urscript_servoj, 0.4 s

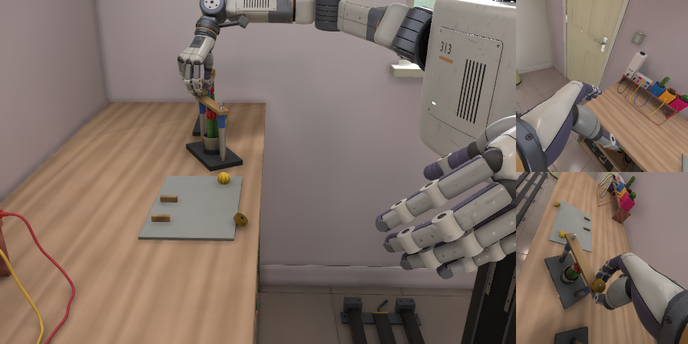R joints 115 83 -116 66 128 -76 -71, 483 -590 171, 0 0 -100, 66 75 0, 26, tips 14 26 125, 24 67 125, 7 67 125, -10 40 66, -21 39 59. L joints 12 50 40 138 65 -98 81, 432 367 325, 53 -58 -62, -73 -68 1, 96, tips 15 12 123, 21 -106 124, 4 -106 125, -13 -107 122, -28 -104 102. Torso joints 669. Base. Camera 650 684 513, -22 -88 -42, -97 25 0
servoj([2.0069, 1.4479, -2.0294, 1.1460, 2.2343, -1.3328, -1.2413]) # right
rq_move(186) # right
set_thumb([0.014, 0.026, 0.125]) # right
set_index([0.024, 0.067, 0.125]) # right
set_middle([0.007, 0.067, 0.125]) # right
set_ring([-0.010, 0.040, 0.066]) # right
set_little([-0.021, 0.039, 0.059]) # right
servoj([0.2043, 0.8715, 0.7038, 2.4128, 1.1335, -1.7163, 1.4150]) # left
rq_move(0) # left
set_thumb([0.015, 0.012, 0.123]) # left
set_index([0.021, -0.106, 0.124]) # left
set_middle([0.004, -0.106, 0.125]) # left
set_ring([-0.013, -0.107, 0.122]) # left
set_little([-0.028, -0.104, 0.102]) # left
set_torso([0.669])
set_base([0.000, 0.000, 0.0000])

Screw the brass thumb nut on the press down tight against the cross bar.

servoj([2.0232, 1.6552, -1.9303, 1.5689, 1.6410, -1.0282, -0.1866]) # right
rq_move(229) # right
set_thumb([0.015, 0.032, 0.123]) # right
set_index([0.024, 0.065, 0.124]) # right
set_middle([0.006, 0.065, 0.124]) # right
set_ring([-0.010, 0.040, 0.062]) # right
set_little([-0.021, 0.039, 0.056]) # right
servoj([0.2035, 0.8707, 0.7037, 2.4111, 1.1328, -1.7153, 1.4132]) # left
